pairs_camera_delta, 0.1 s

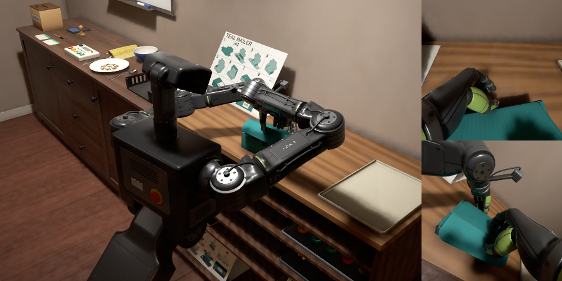R 216 -46 1577, 9 82 57, 72 -45 53, 43, tips 15 18 124, 21 76 126, 4 76 126, -12 76 121, -27 78 109. L 314 -33 1715, 32 94 -6, -60 16 -78, 20, tips 15 -29 124, 21 -63 126, 4 -64 126, -13 -65 122, -27 -67 109. Base. Camera 878, -1 -87 -50

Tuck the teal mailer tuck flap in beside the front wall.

R: position x=+6 y=-12 z=-1 rotation rx=-4.3 ry=-2.4 rz=+3.3 grip=+1 thumb thumb_x=+0 thumb_y=-1 thumb_z=+0 index index_x=+0 index_y=+0 index_z=+0 middle middle_x=+0 middle_y=+1 middle_z=+0 ring ring_x=+0 ring_y=+0 ring_z=+0 little little_x=+0 little_y=+0 little_z=+0 | L: position x=+0 y=+0 z=+1 grip=+1 thumb thumb_x=+0 thumb_y=+0 thumb_z=+0 index index_x=+0 index_y=+0 index_z=+0 little little_x=+0 little_y=+0 little_z=+0 | base forward=+0 left=+0 turn_left=+0.0
